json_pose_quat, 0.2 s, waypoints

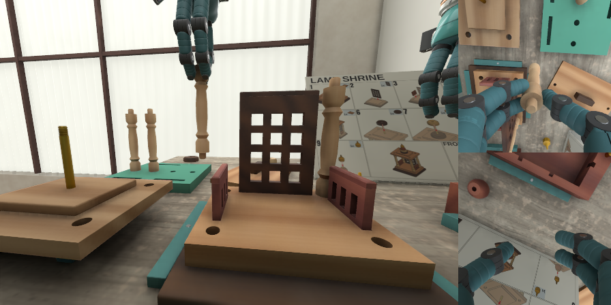R 399 -404 151, 0 0 -100, -22 98 0, 45, tips 0 -32 145, 12 30 146, -12 30 146. L 458 -7 207, -1 1 -100, 97 -25 -1, 12, tips 0 14 145, 12 -14 146, -12 -15 146. Base. Camera 183 -13 116, 98 -14 -14, -14 -99 0
{"right": {"position": [0.399, -0.404, 0.151], "rotation": [0.001, 0.111, -0.994, -0.001], "gripper": 0.045, "thumb": [0.000, -0.032, 0.145], "index": [0.012, 0.030, 0.146], "middle": [-0.012, 0.030, 0.146]}, "left": {"position": [0.458, -0.007, 0.207], "rotation": [0.008, -0.791, -0.612, -0.001], "gripper": 0.012, "thumb": [0.000, 0.014, 0.145], "index": [0.012, -0.014, 0.146], "middle": [-0.012, -0.015, 0.146]}, "base": [0.000, 0.000, 0.000]}

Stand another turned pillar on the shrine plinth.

{"right": {"position": [0.400, -0.404, 0.151]}, "left": {"position": [0.426, -0.026, 0.193], "rotation": [0.010, -0.791, -0.612, 0.001], "gripper": 0.000, "thumb": [0.000, -0.007, 0.134], "index": [0.012, 0.004, 0.139], "middle": [-0.012, 0.003, 0.139]}}
